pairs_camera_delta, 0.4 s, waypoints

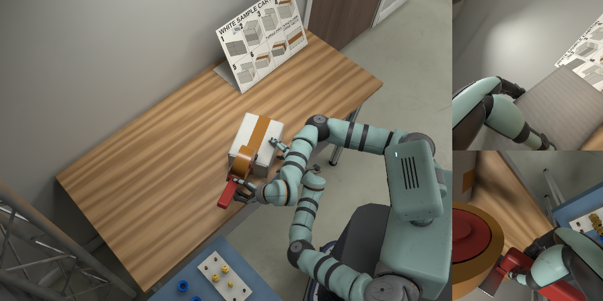R 25 114 1331, -81 -44 39, -10 76 65, 16, tips 18 23 104, 17 52 105, 2 53 104. L 189 -6 1552, -60 -33 73, 34 72 61, 78, tips 13 6 105, 17 -85 106, 3 -85 105. Base. Camera 1419, -4 -49 -87

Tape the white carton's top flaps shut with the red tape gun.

R: position x=-5 y=+21 z=+14 rotation rx=+13.0 ry=+4.3 rz=-2.9 grip=-15 thumb thumb_x=+4 thumb_y=+27 thumb_z=-11 index index_x=-1 index_y=-15 index_z=-6 middle middle_x=+1 middle_y=-12 middle_z=-6 | L: position x=-1 y=+2 z=+4 rotation rx=-0.5 ry=+0.5 rz=-0.3 grip=-15 thumb thumb_x=+0 thumb_y=+0 thumb_z=-1 index index_x=-1 index_y=+11 index_z=+2 middle middle_x=+0 middle_y=+10 middle_z=+1 | base forward=+0 left=+0 turn_left=+0.0
